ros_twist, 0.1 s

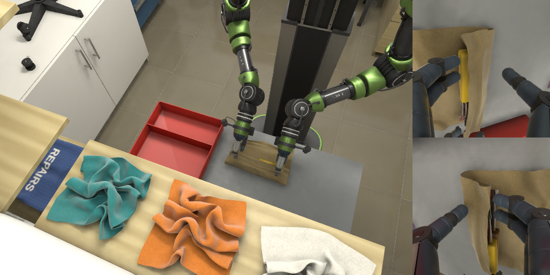R 369 -142 65, 37 0 -93, -93 1 -37, 33, tips 0 -26 146, 12 24 147, -12 24 147. L 380 28 75, 34 0 -94, 94 -1 34, 55, tips 0 37 145, 12 -35 146, -12 -35 146. Base. Camera 891 22 1183, -42 -24 -88, -37 93 -8

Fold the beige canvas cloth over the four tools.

right_twist: {linear: {x: 0.015, y: -0.003, z: 0.012}, angular: {x: 0.00, y: 0.00, z: 0.00}}
right_gripper: {position: 0.056}
right_thumb: {thumb_x: 0.000, thumb_y: 0.000, thumb_z: 0.000}
right_index: {index_x: 0.000, index_y: 0.000, index_z: 0.000}
right_middle: {middle_x: 0.000, middle_y: 0.000, middle_z: 0.000}
left_twist: {linear: {x: 0.003, y: -0.002, z: 0.016}, angular: {x: -0.01, y: 0.12, z: 0.00}}
left_gripper: {position: 0.056}
left_thumb: {thumb_x: 0.000, thumb_y: 0.000, thumb_z: 0.000}
left_index: {index_x: 0.000, index_y: 0.000, index_z: 0.000}
left_middle: {middle_x: 0.000, middle_y: 0.000, middle_z: 0.000}
cmd_vel: {linear: {x: 0.000, y: 0.000}, angular: {z: 0.00}}
